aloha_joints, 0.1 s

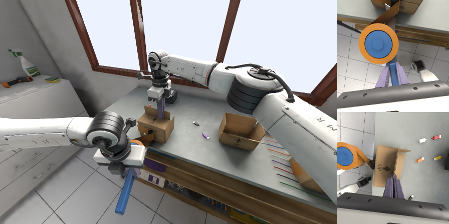R joints 98 0 -95 44 -81 92 -16, 589 -28 121, 1 0 -100, 87 -50 1, 2. L joints 90 35 -94 124 -96 86 79, 356 99 42, 7 -1 -100, -19 -98 0, 22. Torso joints 316. Base. Head -7 38. Camera 155 -10 478, 79 -9 -61, -12 -99 0
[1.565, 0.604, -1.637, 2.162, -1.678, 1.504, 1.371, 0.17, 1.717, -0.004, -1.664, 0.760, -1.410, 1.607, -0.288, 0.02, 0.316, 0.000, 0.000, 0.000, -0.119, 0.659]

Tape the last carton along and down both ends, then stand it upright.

[1.554, 0.440, -1.623, 2.127, -1.689, 1.526, 1.631, 0.00, 1.706, -0.004, -1.664, 0.763, -1.406, 1.603, -0.300, 0.01, 0.316, 0.000, 0.000, 0.000, -0.119, 0.659]
